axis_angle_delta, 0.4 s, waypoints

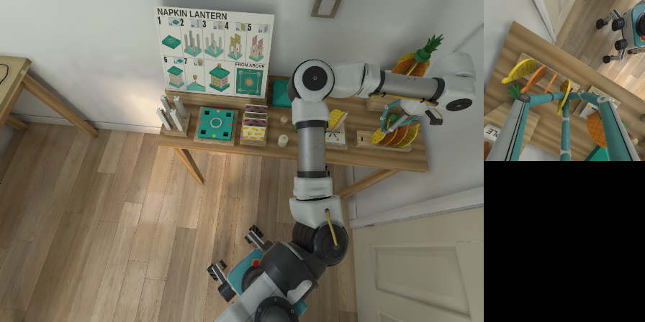R 153 -725 136, 0 1 -100, 74 68 0, 2, tips 0 -7 199, 5 6 198, -4 6 198. Base. Camera 192 -48 894, 27 -23 -93, -66 -75 0

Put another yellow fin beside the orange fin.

position: 3.1 1.7 3.9; rotation: -0.01 -0.01 1.00 30.4; gripper: 2.0; thumb: 0.0 2.0 -0.8; index: -1.7 -1.7 -0.9; middle: 2.0 -1.8 -1.1
base: 0.0 0.0 0.0
